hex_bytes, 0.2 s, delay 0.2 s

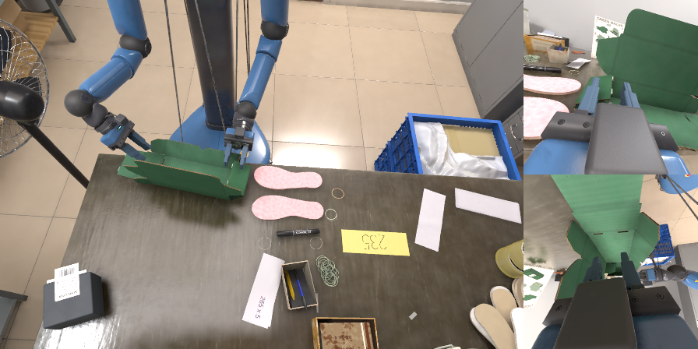R -340 882 545, 61 76 -22, 20 12 97, 37. L -48 890 517, -15 -6 -99, -99 -4 15, 41. Base. Camera 973, 4 88 47, 100 -5 0

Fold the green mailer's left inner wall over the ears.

6D995583999D8846EC9C580080080080080080091E800800800
